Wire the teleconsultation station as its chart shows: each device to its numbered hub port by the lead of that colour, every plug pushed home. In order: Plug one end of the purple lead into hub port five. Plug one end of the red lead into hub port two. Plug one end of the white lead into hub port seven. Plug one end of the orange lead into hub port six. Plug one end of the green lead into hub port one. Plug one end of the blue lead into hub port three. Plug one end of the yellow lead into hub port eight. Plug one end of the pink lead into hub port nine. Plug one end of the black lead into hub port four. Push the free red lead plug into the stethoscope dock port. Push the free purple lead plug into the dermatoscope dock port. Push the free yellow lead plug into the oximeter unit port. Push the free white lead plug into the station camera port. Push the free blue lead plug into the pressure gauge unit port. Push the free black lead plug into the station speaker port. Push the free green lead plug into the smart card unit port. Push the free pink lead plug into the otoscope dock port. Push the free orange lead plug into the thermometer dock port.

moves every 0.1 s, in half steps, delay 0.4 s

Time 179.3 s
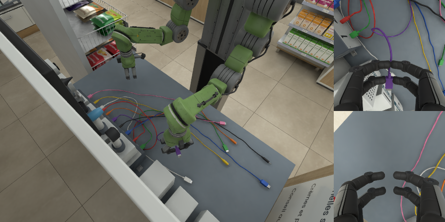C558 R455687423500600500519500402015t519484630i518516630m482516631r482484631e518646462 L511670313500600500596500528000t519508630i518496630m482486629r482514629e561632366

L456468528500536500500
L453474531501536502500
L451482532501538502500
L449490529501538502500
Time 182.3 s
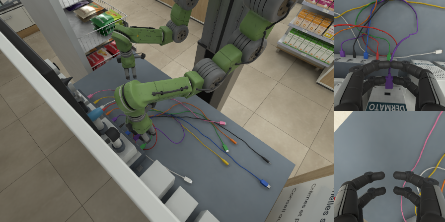C558 R455687423500600500519500402015t519484630i518516630m482516631r482484631e518646463 L479664323500600500576500435000t519508630i518496630m482486629r482514629e542623363

L495500494
L496498495
L497498497r500472480
hold
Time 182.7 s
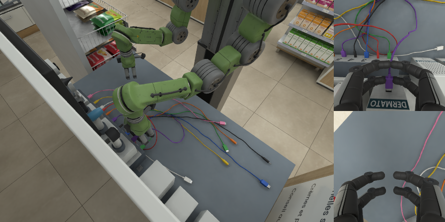C558 R455687423500600500519500402015t519484630i518516630m482516631r482484631e518647462 L478664322499600501573501432000t519508630i518496630m482486629r482514629e541622361

hold
L496496495
L494496492
L491496489
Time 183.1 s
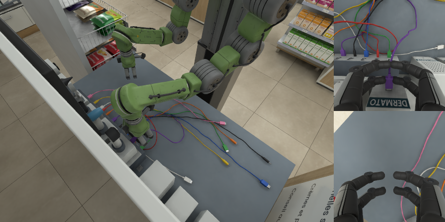C558 R455687423500600500519500402015t519484630i518516630m482516631r482484631e518647462 L477664321499600501573501432000t519508630i518496630m482486629r482514629e540622360

L490494488
L490494488
L490496488500502500500
hold
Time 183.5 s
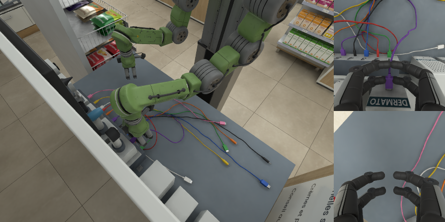C558 R455687423500600500519500402015t519484630i518516630m482516631r482484631e518647462 L476664320499600501574501432000t519508630i518496630m482486629r482514630e539622360

hold
hold
hold
L499496498
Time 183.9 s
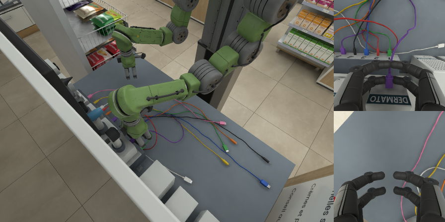C558 R456687423500600500519500402015t519484630i518516630m482516631r482484631e518647462 L475664319500600502573501432000t519508630i518496630m482486629r482514630e538621359

L505496503
L505498506
L505498506
Lm500528480
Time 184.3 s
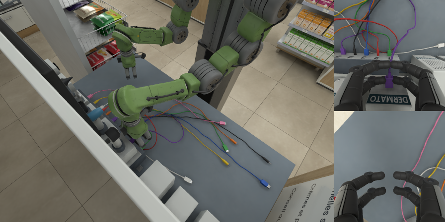C558 R456687423500600500519500402015t519484630i518516630m482516631r482484631e518647462 L476664319499600501573501432000t519508630i518496630m482486630r482514630e538621359

hold
hold
hold
L503500503t500483487i500525479m500525482r500474482
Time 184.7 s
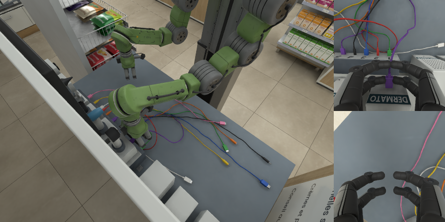C558 R455687423500600500519500402015t519484630i518516630m482516631r482484631e518647462 L476664319499600501573501432000t519508630i518496630m482486630r482514630e539622360

L501500502t500493494i500511490m500515491r500485491
Lt500506499i500493499m500501499r500499499
Lt500510500i500486500m500495500r500504500
Lt500511501i500484501m500494500r500505500
Li500489502m500495501r500504501
Lt500502501i500496501m500498501
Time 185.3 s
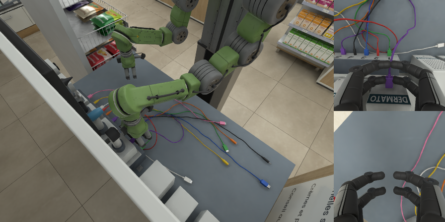C558 R455687423500600500519500402015t519484630i518516630m482516631r482484631e518647462 L476664320499600501573501432000t519508630i518496630m482486630r482514630e539621359

Li500501500r500500501
Lt500499500i500501500m500501500r500499500
hold
hold
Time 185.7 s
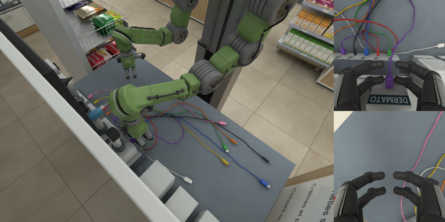C558 R455687423500600500519500402015t519484630i518516630m482516631r482484631e518647462 L476664320499600501573501432022t519519630i518481630m482481630r482519630e539621359

L504488502
L505476503
L509462508
L517456512
Re499502498 L549470509498500501500e540480517
Re499504498 L585494503497500503500e570494528
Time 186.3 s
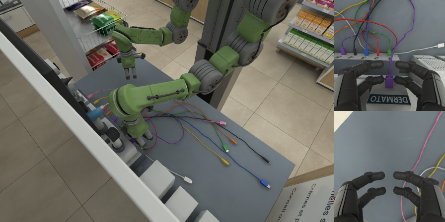C558 R455687423500600500519500402015t519484630i518516630m482516631r482484631e518647462 L476663320499600501573501432021t519519630i518481631m482481631r482518631e539621359

L606506496497500503500
L610508492497500503500
L609512488497500503500
L606520488496500501500
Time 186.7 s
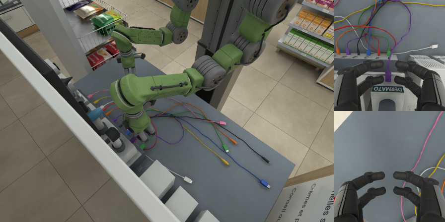C558 R455687423500600500519500402015t519484630i518516630m482516631r482484631e518648462 L480656321498600500573501432021t519519630i518481631m482481631r482518631e543617362

L602532489496500501500
L600542490496500501500
L602546492496500501500
L602546492496500501500
